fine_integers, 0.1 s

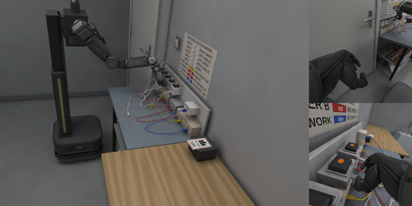R 629 -516 140, 47 -7 -88, -15 -99 0, 12, tips 14 22 90, 14 57 91, 5 37 61, -9 34 52, -18 33 48. L 271 317 181, -14 -51 -85, -96 26 0, 11, tips 14 -23 90, 14 -56 91, 5 -36 62, -9 -34 56, -18 -33 50. Base. Camera 4 -1889 843, 32 81 -49, 94 -32 10
62937,-51592,14007,30092,-2215,7527,1205,1387,2195,9031,1429,5670,9131,495,3651,6070,-872,3448,5248,-1817,3328,4819,27091,31733,18084,16148,-21140,4619,1064,1406,-2292,9038,1448,-5620,9137,481,-3613,6214,-858,-3390,5582,-1823,-3293,4979,0,0,0

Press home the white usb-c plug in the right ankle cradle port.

62667,-55345,15057,30080,-1423,8204,1154,1394,2202,9033,1427,5700,9145,527,3644,6197,-870,3437,5371,-1782,3355,4861,27079,31710,18100,16146,-21136,4628,1039,1398,-2290,9039,1444,-5593,9134,526,-3593,6167,-860,-3398,5567,-1766,-3252,5011,13,-1,0
